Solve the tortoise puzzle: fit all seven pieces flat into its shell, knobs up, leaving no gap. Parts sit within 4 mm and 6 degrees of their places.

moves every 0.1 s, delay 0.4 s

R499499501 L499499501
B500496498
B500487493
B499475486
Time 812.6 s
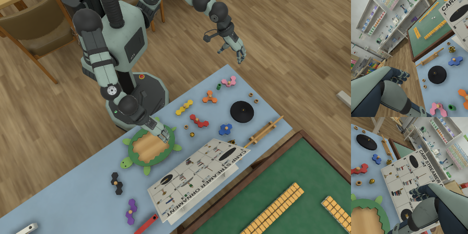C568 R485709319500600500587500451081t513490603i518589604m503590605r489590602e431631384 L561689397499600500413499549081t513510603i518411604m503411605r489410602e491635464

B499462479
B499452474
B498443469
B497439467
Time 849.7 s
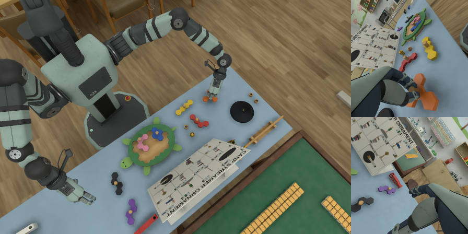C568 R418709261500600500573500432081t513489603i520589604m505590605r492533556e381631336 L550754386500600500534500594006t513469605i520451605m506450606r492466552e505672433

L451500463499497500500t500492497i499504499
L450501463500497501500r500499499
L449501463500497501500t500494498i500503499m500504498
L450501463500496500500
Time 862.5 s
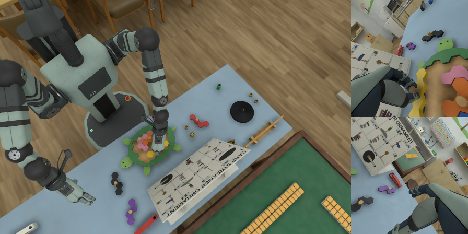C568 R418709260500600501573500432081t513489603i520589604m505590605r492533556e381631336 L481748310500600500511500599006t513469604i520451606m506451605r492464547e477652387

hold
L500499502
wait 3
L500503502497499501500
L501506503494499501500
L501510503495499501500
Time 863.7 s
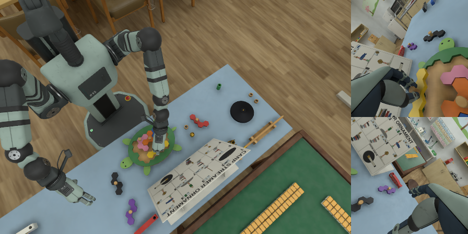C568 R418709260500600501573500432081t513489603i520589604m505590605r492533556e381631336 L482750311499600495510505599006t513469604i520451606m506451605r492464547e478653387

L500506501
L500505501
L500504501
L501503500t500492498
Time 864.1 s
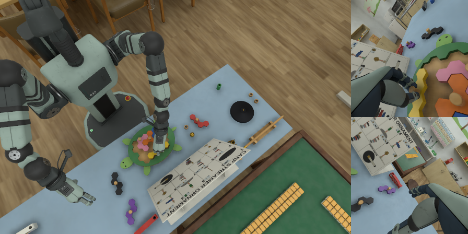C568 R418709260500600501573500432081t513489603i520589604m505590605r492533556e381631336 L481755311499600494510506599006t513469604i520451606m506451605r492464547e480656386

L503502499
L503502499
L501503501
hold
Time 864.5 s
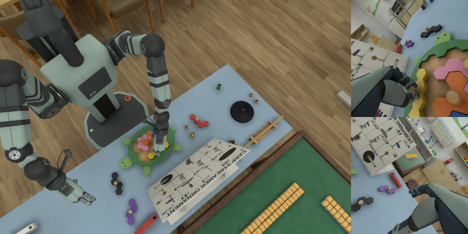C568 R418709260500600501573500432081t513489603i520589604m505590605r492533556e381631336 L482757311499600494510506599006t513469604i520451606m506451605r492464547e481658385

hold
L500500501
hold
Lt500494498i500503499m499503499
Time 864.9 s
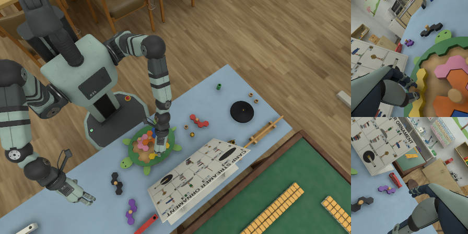C568 R418709260500600501573500432081t513489603i520589604m505590605r492533556e381631336 L482759311499600494510506599006t512469605i520451606m506452605r492464547e482659384

Lt500498500i500501500m500501500
Lt500501500i500499500m500499500
hold
Lt500501500i499499500m500499500
Lt500501500i500499500m500499500
Lt500503500i500497500m500497500
Lt500506499i500494499m500493499r500501502
Lt500505500m500494500r500502505
Li500498500m500497500r500502506
Lr500501505
Li500501500r500501503
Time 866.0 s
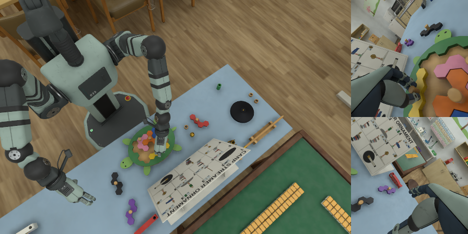C568 R418709260500600501573500432081t513489603i520589604m505590605r492533556e381631336 L483759311499600494510506599012t512472605i520448606m505449606r492464547e482659384

Lr500500502
hold
Lr500500501
L500498501t501501500i500499500m500499500
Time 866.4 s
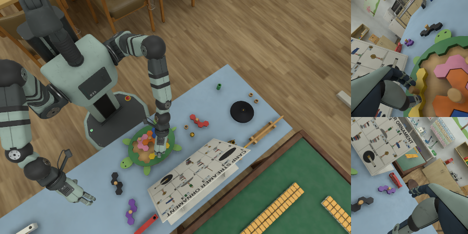C568 R418709261500600501573500432081t513489603i520589604m505590605r492533556e381631336 L482759311499600494510506599020t512477605i520444606m505444605r492466554e482659384

L500490501t501503500i500497500m500497500
L501480502
L507470508501501500500
L516465516501503500500i500499500
L531474528501505499500e513490533
L543488538501506499500e521499535
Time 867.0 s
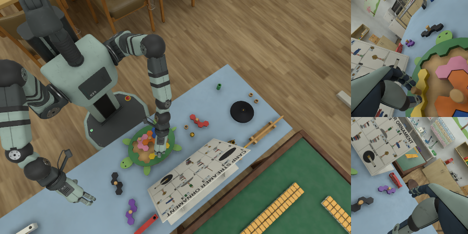C568 R418709260500600501573500432081t513489603i520589604m505590605r492533556e381631336 L483756311499600494510506599023t513478605i520443605m505443605r492466555e481658384

L550497543502507500500
L550499543502508500500
L549499543502508499500
L548499544502508499500
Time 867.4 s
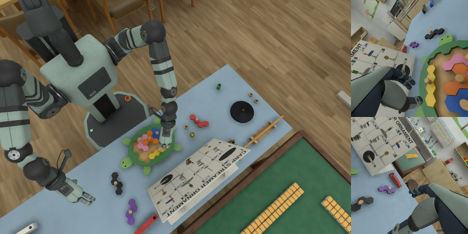C568 R418709260500600501573500432081t513489603i520589604m505590605r492533556e381631336 L492745319500600496515504599026t513480605i520442605m505441605r492466555e482652395

L545499541502507500500
L541502537502506500500
L530510527501504499500
L519519517501503499500
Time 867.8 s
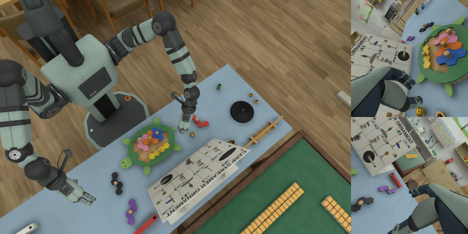C568 R418709261500600501573500432081t513489603i520589604m505590605r492533556e381631336 L511745335500600498524502597026t513480605i520441605m505441605r492466555e491654408

L509520508
L503516503
L500508501
hold
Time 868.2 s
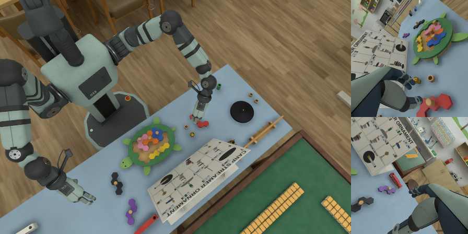C568 R418709261500600500573500432081t513489603i520589604m505590605r492533556e381631336 L528746350500600500533501594026t513480605i520441605m505441605r492466555e497660415

hold
hold
hold
L498499499
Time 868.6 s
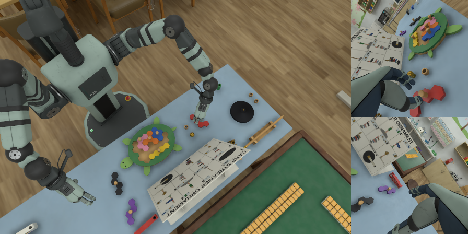C568 R418709261500600501573500432081t513489603i520589604m505590605r492533556e381631336 L531753352500600500534500594026t513480605i520441605m505441605r492466555e500664414

hold
hold
L499499500
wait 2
L500505501
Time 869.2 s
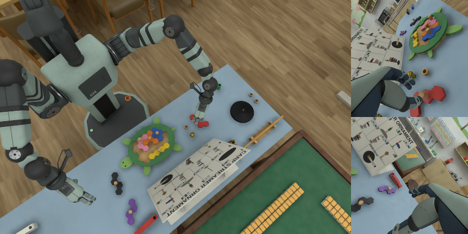C568 R418709261500600500573500432081t513489603i520589604m505590605r492533556e381631336 L530753352500600500534500594026t513480605i520441605m505441605r492466555e500664414

L500510501
L500514500
L499515500
L499513500
L499509501
L499504501
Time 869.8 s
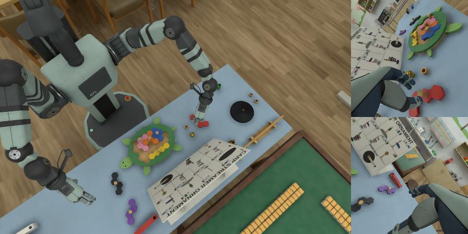C568 R418709261500600501573500432081t513489603i520589604m505590605r492533556e381631336 L531755352500600500534500594026t513480605i520441605m505441605r492466555e501665413

hold
hold
Lt500497500i500501500m500502500
Lt500493500i500505500m500505500
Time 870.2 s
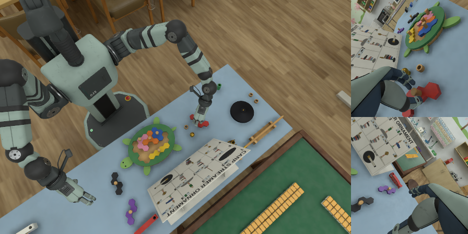C568 R418709261500600501573500432081t513489603i520589604m505590605r492533556e381631336 L531761351500600500534500594026t513480605i520441605m505441605r492466555e502668412

Lm500505500
Lt500494500i500505500m500505500
Lt500494500i500505500m500505500
Lt500494500i500505500m500505500
Lt500494500i500505500m500505500
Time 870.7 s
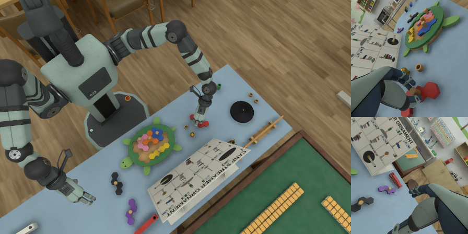C568 R418709261500600501573500432081t513489603i520589604m505590605r492533556e381631336 L531761352500600500534500594022t513477605i520443605m505443605r492466555e502669412

Lt500499499i500505500m500500499
Lt500494498i499502499m500502499
Lt500489496i499503498m500504497r500500498
L499498500m500505498
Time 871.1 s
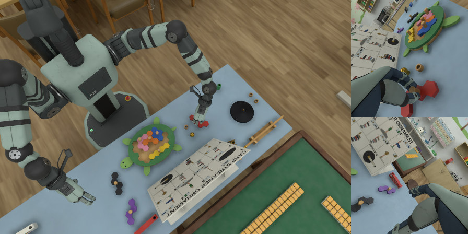C568 R418709261500600501573500432081t513489603i520589604m505590605r492533556e381631336 L531761352500600500534500594009t513471605i520449606m505449606r492466555e502669412

L499490500t501492497r500500497
L498480500500498500500
L493468497500491500500r500500498
L485461491500482500500r500500498
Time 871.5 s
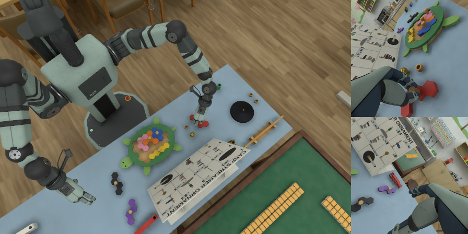C568 R418709261500600501573500432081t513489603i520589604m505590605r492533556e381631336 L531761352500600500534500594006t513469605i520450605m506450605r492466554e502669412

L472467481500471500500t500492498i499504499r500500498
L461480474500463500500r500500498
L458492473500459500500r500500498e469473482
L459499473500458500500r500499498
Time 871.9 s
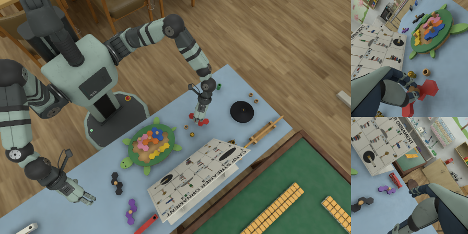C568 R418709261500600501573500432081t513489603i520589604m505590605r492533556e381631336 L529752350500600500525500597006t513468604i520450605m506450605r492466552e499663414

L461501474499458500500
L461501474499459500500
L458502473499460500500r500499499
L458502472499463500500
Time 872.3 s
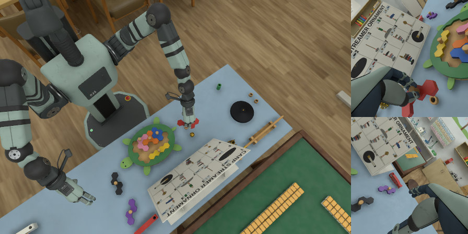C568 R418709261500600501573500432081t513489603i520589604m505590605r492533556e381631336 L514745340500600501472499596006t513468605i520450605m506450605r492466549e487649411

L462502475499470500500e464510460
L470502481500480501500e487513475
L479502487500490501500e499511485
L486501491500496500500e500508491
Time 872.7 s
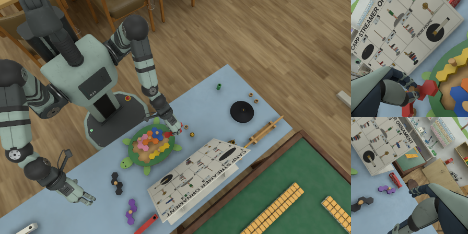C568 R418709261500600501573500432081t513489603i520589604m505590605r492533556e381631336 L499745331500600501429500570006t513468605i520450605m506450605r492465548e467643392

L492499495e499504495
L496499499
hold
hold
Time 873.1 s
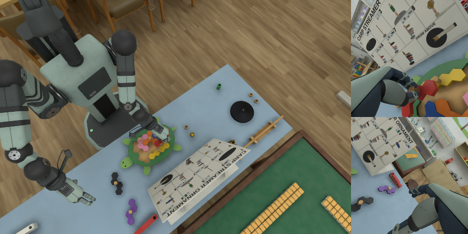C568 R418709260500600501573500432081t513489603i520589604m505590605r492533556e381631336 L485747321500600500410500544006t513468605i520450605m506450605r492465548e458647379

hold
hold
L501500502
hold
L501500502
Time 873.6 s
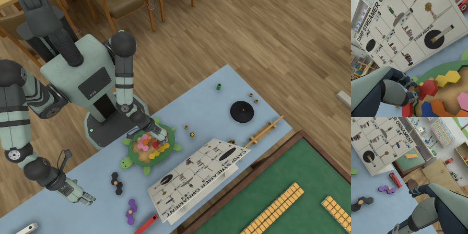C568 R418709260500600501573500432081t513489603i520589604m505590605r492533556e381631336 L484746320500600500410500543006t513468605i520450605m506450605r492465548e457648378

hold
L500499502
hold
L499500501500502498500
L497502501502505495500
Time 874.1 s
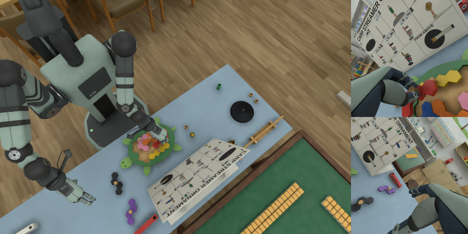C568 R418709260500600501573500432081t513489603i520589604m505590605r492533556e381631336 L484747320500600500410500543006t513468605i520450605m506450605r492465548e457648378

L497507501502505495500e502507493
L498513501501503497500e514513492
L500517501e517515491
L501516501e513513492
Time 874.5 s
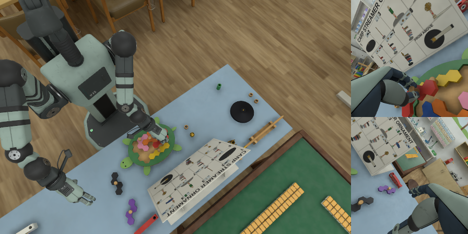C568 R418709260500600501573500432081t513489603i520589604m505590605r492533556e381631336 L484747320502600501411502545006t513468605i520450605m506450605r492465548e457648378

L500511501e509510494
L499504501
hold
hold
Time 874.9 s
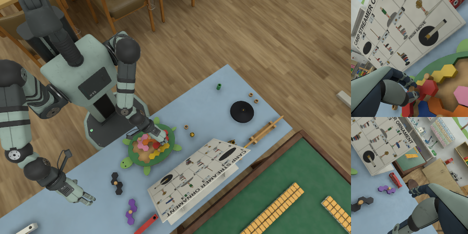C568 R418709260500600501573500432081t513489603i520589604m505590605r492533556e381631336 L484753320506600502413504549006t513468605i520450605m506450605r492465548e460652375

hold
L500500501
L500501501
L500502501
L500502501
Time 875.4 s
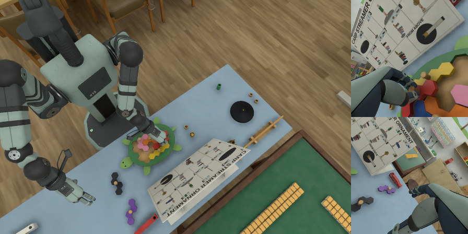C568 R418709260500600501573500432081t513489603i520589604m505590605r492533556e381631336 L484755320506600502413504549006t513468605i520450605m506450605r492465548e462655373

L499501501
L499501501
L499501501
L500502501
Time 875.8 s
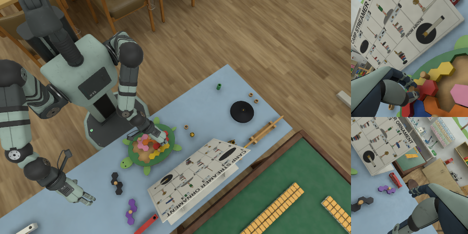C568 R418709260500600501573500432081t513489603i520589604m505590605r492533556e381631336 L484755320506600502413504549006t513468605i520450605m506450605r492465548e462655373

L500502501
L500502501e507505499
L501502501e510506499
L502502501500499500500e509506499
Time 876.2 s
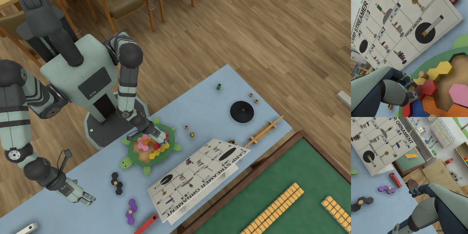C568 R418709260500600501573500432081t513489603i520589604m505590605r492533556e381631336 L483756320506600502413504549006t513468605i520450605m506450605r492465548e462656373

L501502501e505505498
L500503501
hold
hold
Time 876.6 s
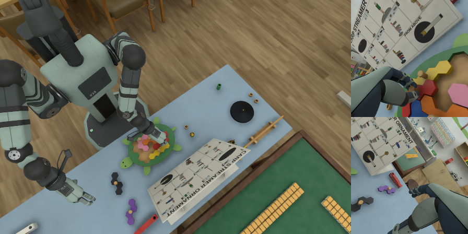C568 R418709260500600501573500432081t513489603i520589604m505590605r492533556e381631336 L484757320506600502413504549006t513468605i520450605m506450605r492465548e464657372

hold
Lt501496499i500502499m500503499
Lt499500500i500501500m500501500
Lt500501500i500499500m500499500
hold
Lt500501500i500498500m500498500
Lt500501500
Lt500505500i500495500m500495500
Lt500506500i500495500r500501504
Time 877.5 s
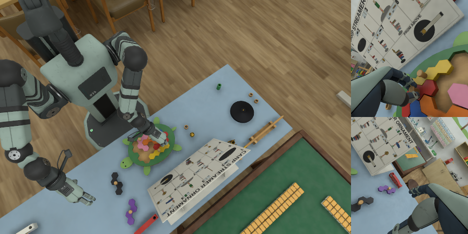C568 R418709260500600501573500432081t513489603i520589604m505590605r492533556e381631336 L484758320506600503412504548009t513470605i520449605m506449605r492465548e466659372

Li500497500m500497500
Lm499500500r500501505
Lm500501500r500501504
Lm500501500r500501504
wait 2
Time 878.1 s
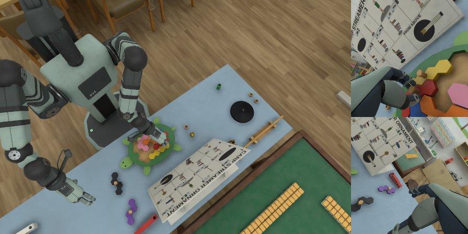C568 R418709260500600501573500432081t513489603i520589604m505590605r492533556e381631336 L484758320506600503412504548019t513475605i520444605m506444605r492465550e466659372

R506505498500499500500t500503501i500494501m500497500e510504493 L500490502t500503500i500498500m500497500
R512512494500497500500t500507501i500490501m500493500e519508486 L501479503t500504500i500497500
R521521489500493500500t500510501i500488501m500490500e521512475 L507467507m500497500
R528527486499489500500t500511500i500489500m500489500 L515462515500501501500
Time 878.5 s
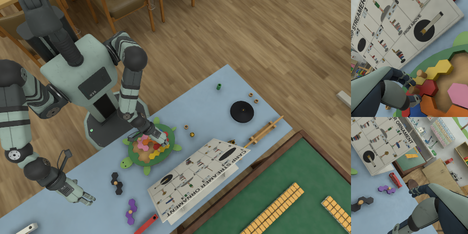C568 R418709260500600501573500432081t513489603i520589604m505590605r492533556e381631336 L484758320506600503412504548019t513476605i520444605m506445605r492467555e466659372

R534534483499484500500t500511500i500489500m500489500 L528465528500502502500
R539539480499480500500t500511500i500489500m500489500 L540473539499503502500
R541541478500478500500t500511500i500489500m500488500 L547479544499503502500
R540540479500479500500t500512500i500489500m500488500 L546482544499503502500
